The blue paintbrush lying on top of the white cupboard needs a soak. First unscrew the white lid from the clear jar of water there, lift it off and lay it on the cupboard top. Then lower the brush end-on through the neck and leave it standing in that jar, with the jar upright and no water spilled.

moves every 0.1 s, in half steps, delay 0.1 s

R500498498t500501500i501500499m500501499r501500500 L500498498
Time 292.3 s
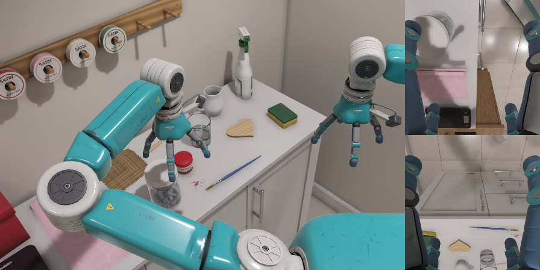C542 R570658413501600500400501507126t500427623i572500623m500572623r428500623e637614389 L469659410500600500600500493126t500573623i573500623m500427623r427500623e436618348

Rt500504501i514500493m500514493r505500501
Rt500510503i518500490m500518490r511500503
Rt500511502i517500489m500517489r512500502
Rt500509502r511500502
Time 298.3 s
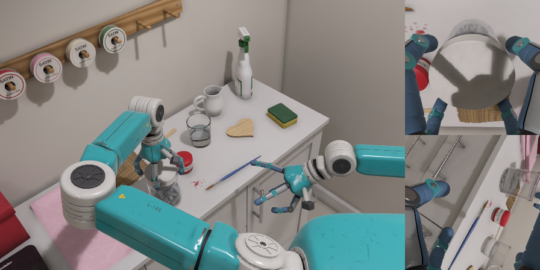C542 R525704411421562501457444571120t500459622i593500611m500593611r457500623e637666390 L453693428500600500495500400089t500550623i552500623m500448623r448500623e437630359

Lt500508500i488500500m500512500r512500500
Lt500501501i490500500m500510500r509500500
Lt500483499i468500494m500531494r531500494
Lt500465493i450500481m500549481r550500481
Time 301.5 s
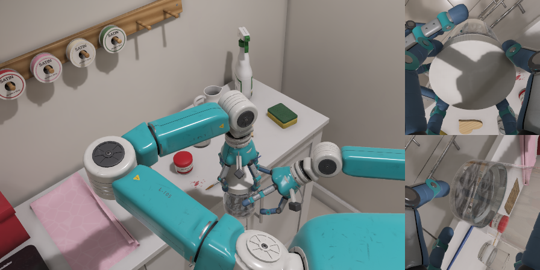C542 R518705411421562500457445571120t500459622i593500611m500593611r457500623e628666388 L506683411500600500426500432083t500549623i549500623m500452623r452500623e445628373

Ri495500503m500495503 Li446498476r553498476
Ri483500510m500483510 Li446498476r553498476
Ri482500510m500482510 Li446498476r553498476
Ri480500509m500480509 Li446498476r553498476
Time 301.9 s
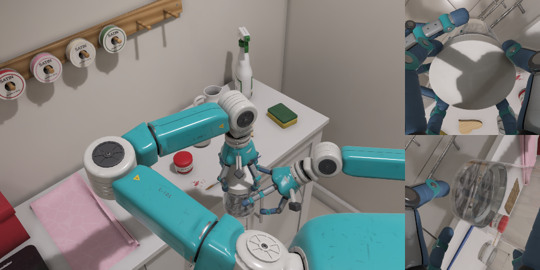C542 R518705411421562500457445571108t500459622i580500619m500580619r457500623e628666388 L506683411500600500427500432083t500549623i549500623m500452623r452500623e445628373

Ri479500507m500479507 Li446498476r553498476
Ri479500506m500479506 Li446497476r553497476
Rt500499501i478500505m500478504 Li446497476r553497476
Rt500498501i478500504m500478503 L501494496i446497476r553497476
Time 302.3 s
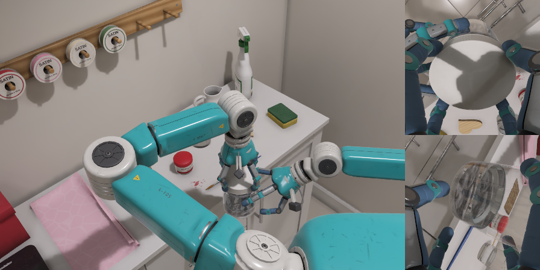C542 R518705411421561500457445571093t500459622i569500623m500565624r457500623e628666388 L506683411500600500427500432083t500549623i549500623m500452623r452500623e445628373

Rm500478503 Li446497476r553497476
R500498500500500500500m500478503 Li446497476r554497476
Li446497476r554497476
Li446497476r554497476
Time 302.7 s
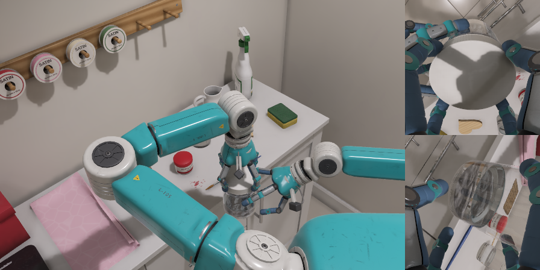C542 R518705411421561500457444571093t500457623i569500623m500563625r457500623e629666388 L506683411500600500427500432083t500548623i548500623m500452623r452500623e445628373

Ri478500504 Li446497476r554497476
Li446497476r554497476
R496500499 L505494497i446497476r554497476
R490500501 L508494497i446497476r554497476
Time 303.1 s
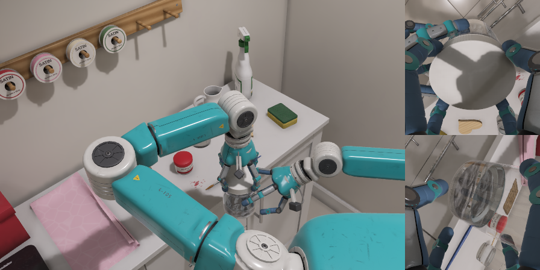C542 R518705411421561500457444571093t500457623i569500623m500563625r457500623e628666388 L506683411500600500427500432083t500549623i548500623m500452623r452500623e445628373

R484500500 L512494498501498496500i446497476r554497476
R480498499 L517494496499494494500i447497476r553497476
R476498497 L523492495499488492500i447497476r554497477
R472496496 L527492496499482490500
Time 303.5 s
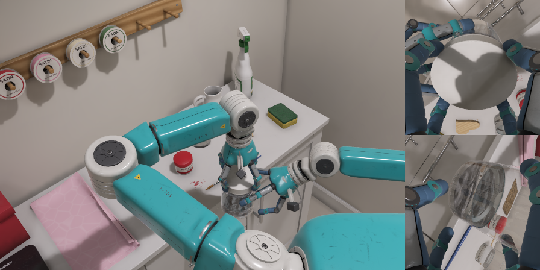C542 R516705411421561500457443570093t500457623i569500623m500563625r457500623e627667388 L507684412499600500430499428083t500550623i547500623m500453623r451500623e446628374

R472496496 L527492496499478490500
R475496494 L525492494499476490500
L523494493500472488500
L521494495500470488500
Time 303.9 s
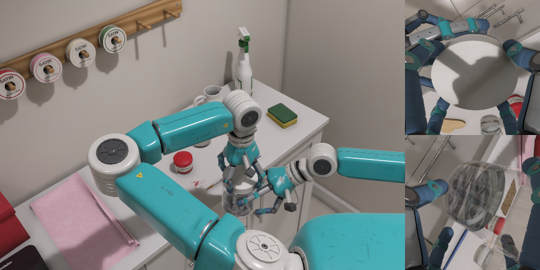C542 R514705411420560500457443570093t500457623i571500622m500564625r457500623e625667387 L508684412499600499446499416083t500549623i547500623m500453623r451500623e447628375

L519494495500468488500
L517494494499466490500
L515494494499464492500
L515494496499460492500
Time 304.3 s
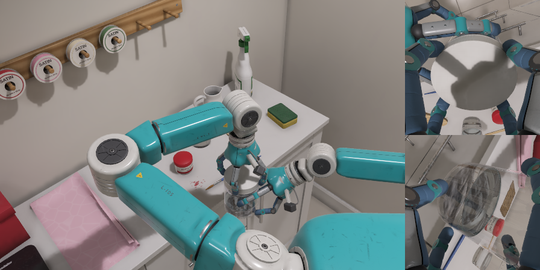C542 R514705411420560499456443569094t500457623i570500622m500565624r457500623e625667387 L508683411499600499466499406083t500549623i547500623m500453623r451500623e447628375

L515494496499458490500e499492496
L515494496499458490500
L515494494499458492500
L515494496499458492500
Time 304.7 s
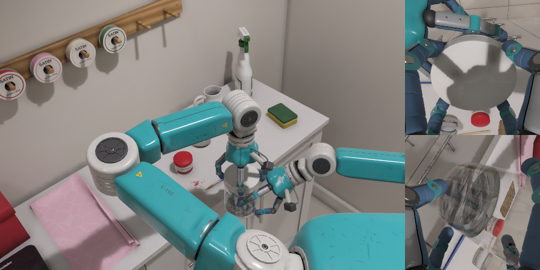C542 R514705411420560499456443569094t500457623i570500622m500565624r457500623e625667387 L508683411500600500493500400083t500549623i547500623m500452623r451500623e447627374

L517494496499460492500
L515494494499460492500
R490496497 L513494494499460494500
R496496497 L509494493499460496500
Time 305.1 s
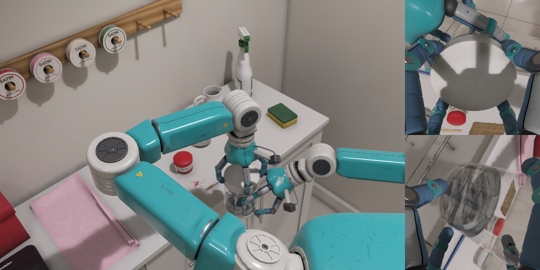C542 R514705411420560500457443570094t500457623i570500622m500565624r457500623e625667387 L508683412499600500523500403083t500549623i547500623m500452623r451500623e447627374

R500496498 L505494495501452496500
R502496498 L501494494500440498500
R502496498 L501494496500430498500
L503496496498422498500e500492498
